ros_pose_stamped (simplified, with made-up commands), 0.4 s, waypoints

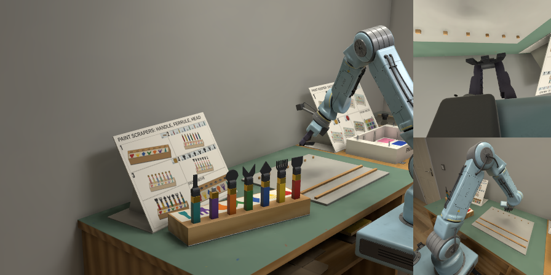R 588 -120 986, 53 26 -81, -42 91 1, 21. Base. Camera -519 1579 1526, 66 -70 -26, -73 -69 0
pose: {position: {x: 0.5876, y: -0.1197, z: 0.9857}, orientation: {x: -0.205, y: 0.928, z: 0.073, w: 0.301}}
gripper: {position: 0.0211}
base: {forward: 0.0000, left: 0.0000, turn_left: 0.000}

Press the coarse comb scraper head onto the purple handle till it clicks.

pose: {position: {x: 0.5672, y: -0.0293, z: 1.0065}, orientation: {x: -0.420, y: 0.875, z: 0.125, w: 0.206}}
gripper: {position: 0.0002}
base: {forward: 0.0001, left: 0.0002, turn_left: 0.000}
